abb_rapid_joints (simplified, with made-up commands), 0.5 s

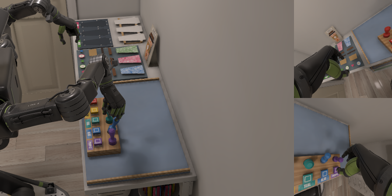R joints 113 20 -104 97 -88 100 -74, 457 -94 957, -30 -3 -95, 76 -61 -23, 24, tips 15 19 124, 16 74 126, 6 43 74, -10 40 66, -21 39 59. L joints 105 101 -69 135 88 -89 41, 319 383 1029, 0 -1 -100, -99 -13 0, 27, tips 15 -18 124, 15 -76 126, 6 -44 74, -10 -40 66, -22 -39 59. Torso joints 334. Base. Camera 368 -1354 2046, 14 77 -62, 98 -17 1
T_ROB_R: MoveAbsJ [112.6,20.2,-104.3,97.1,-88.5,100.1,-74.0], v10, fine, tool0;
T_ROB_R: g_MoveTo 24.2;
T_ROB_R: Set_thumb [15.3,19.4,124.3];
T_ROB_R: Set_index [15.6,73.7,125.5];
T_ROB_R: Set_middle [5.9,43.5,73.7];
T_ROB_R: Set_ring [-9.8,40.2,66.1];
T_ROB_R: Set_little [-20.8,39.2,59.2];
T_ROB_L: MoveAbsJ [104.5,100.5,-69.4,134.5,88.5,-88.5,41.2], v10, fine, tool0;
T_ROB_L: g_MoveTo 26.8;
T_ROB_L: Set_thumb [15.0,-18.0,123.9];
T_ROB_L: Set_index [14.9,-75.9,125.6];
T_ROB_L: Set_middle [5.7,-43.6,74.3];
T_ROB_L: Set_ring [-9.8,-40.1,65.9];
T_ROB_L: Set_little [-21.7,-39.4,59.3];
Set_torso [334.2];
Set_base [0.0,0.0,0.0];

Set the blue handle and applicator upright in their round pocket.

T_ROB_R: MoveAbsJ [108.7,10.7,-106.1,82.0,-86.1,101.1,-73.9], v150, fine, tool0;
T_ROB_R: g_MoveTo 26.4;
T_ROB_R: Set_thumb [15.0,18.0,124.5];
T_ROB_R: Set_index [15.3,75.8,125.6];
T_ROB_R: Set_middle [5.6,43.5,74.2];
T_ROB_R: Set_ring [-9.8,40.3,66.9];
T_ROB_R: Set_little [-20.6,39.2,59.5];
T_ROB_L: MoveAbsJ [104.6,100.4,-69.3,134.6,88.6,-88.7,41.4], v10, fine, tool0;
T_ROB_L: g_MoveTo 26.4;
T_ROB_L: Set_thumb [15.1,-18.1,123.9];
T_ROB_L: Set_index [14.7,-75.2,125.6];
T_ROB_L: Set_middle [5.7,-43.7,74.5];
T_ROB_L: Set_ring [-9.9,-40.2,65.4];
T_ROB_L: Set_little [-20.9,-39.0,59.4];
Set_base [-0.1,0.0,0.0];
